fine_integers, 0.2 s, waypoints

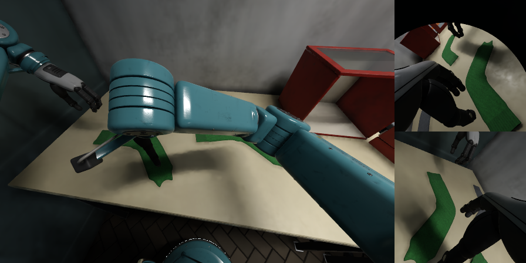R 399 127 961, 1 0 -100, 86 52 1, 96, tips 15 -12 123, 21 106 124, 4 106 125. L 554 379 961, 0 -1 -100, 5 100 -1, 41, tips 15 -19 124, 21 -75 126, 4 -75 125. Base. Head 0 49. Camera 196 0 1245, 66 0 -75, 0 -100 0
39863,12664,96106,15409,27331,84,9600,1503,-1202,12308,2121,10563,12425,405,10633,12533,55400,37927,96090,805,31396,-152,4083,1509,-1883,12424,2104,-7459,12575,424,-7473,12544,0,0,0,3,8507

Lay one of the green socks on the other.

39664,12764,94406,15408,27331,84,8597,1503,-102,12408,2121,9463,12525,405,9533,12533,55201,37926,94390,803,31394,-155,4114,1490,-1923,12435,2101,-7479,12578,425,-7390,12495,2,8,1,5,8507
